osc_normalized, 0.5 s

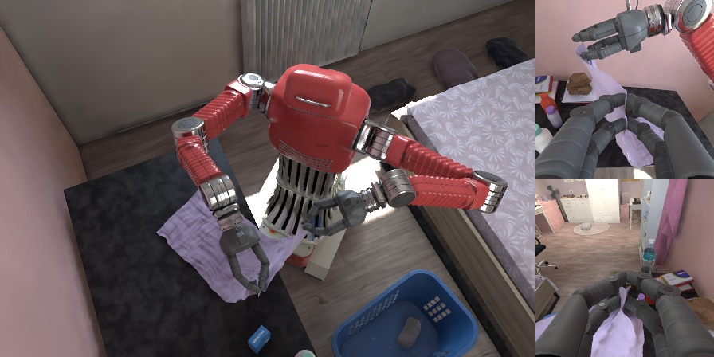R 718 104 1238, 56 71 -42, 79 -62 0, 0, tips 19 -2 147, 18 7 148, -18 4 147, -18 -11 148. L 520 153 1225, 62 -69 -38, -70 -70 14, 0, tips 18 6 147, 18 -4 147, -18 -2 147, -18 7 148. Camera 992 244 2355, -43 -19 -88, -43 90 2

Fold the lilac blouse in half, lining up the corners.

[0.001, 0.005, 0.047, 0.015, -0.013, -0.010, 1.00, 0.000, 0.000, 0.000, 0.000, 0.000, 0.000, 0.000, 0.000, 0.000, 0.000, 0.000, 0.000, 0.003, 0.001, 0.047, 0.003, -0.004, 0.007, 1.00, 0.000, 0.000, 0.000, 0.000, 0.000, 0.000, 0.000, 0.000, 0.000, 0.000, 0.000, 0.000]
